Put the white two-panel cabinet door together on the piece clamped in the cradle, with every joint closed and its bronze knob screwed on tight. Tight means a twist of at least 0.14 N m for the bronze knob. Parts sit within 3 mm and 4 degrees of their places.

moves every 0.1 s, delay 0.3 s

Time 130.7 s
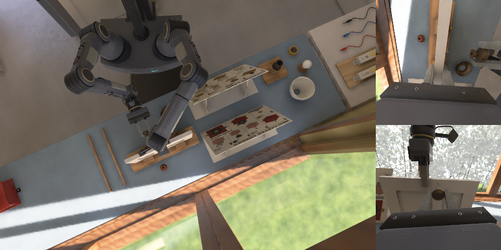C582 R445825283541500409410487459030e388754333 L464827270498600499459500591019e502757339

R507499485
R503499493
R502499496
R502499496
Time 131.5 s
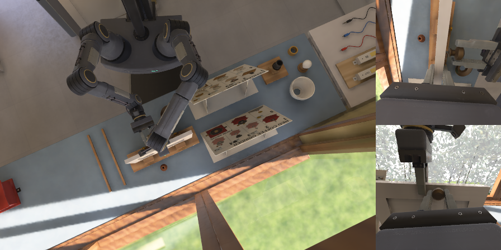C582 R450824272541500409410487459030e389755332 L464827270498600499458500591019e502757339

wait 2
R500499500
R499500501
R499501501
hold
R500501500
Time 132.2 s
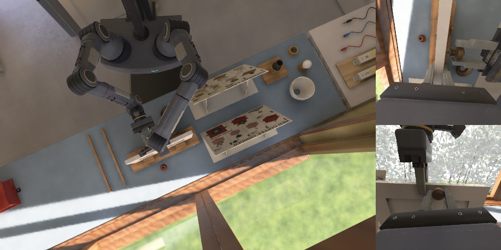C582 R450824272541500409410487459030e390755332 L464827270498600499458500591019e502757339

R501500501
R501498502
hold
R500497502
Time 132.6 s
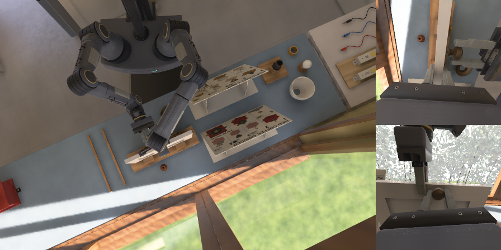C582 R450825272541500409410487459030e390756331 L464827270498600499459500591019e502757339

R500496502
hold
R500496501
hold
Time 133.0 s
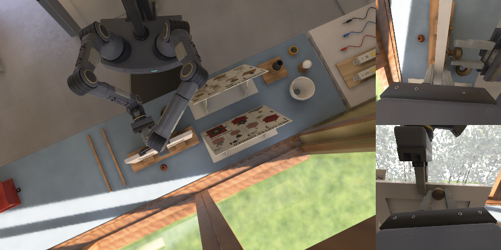C582 R450825272541501409410487459030e390755332 L464827270498600500459500591019e503757339

R499497501
hold
R498498501
R498499501
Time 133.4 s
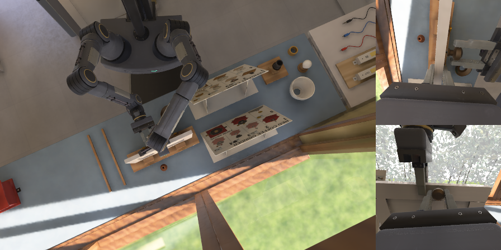C582 R451824272541501409410487459030e389755332 L464827270498600499459500591019e503757339

R498500500
hold
R498501500
R498501501
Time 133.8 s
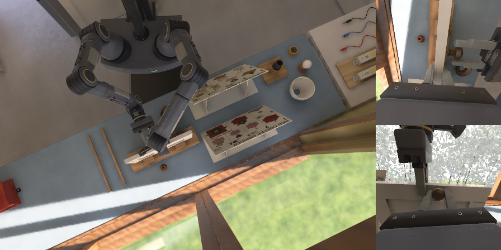C582 R450824272542500409410487459030e389755332 L463827270498600499459500591019e503757339

R499501501
R500501500
R501500499500500500500
R501499498
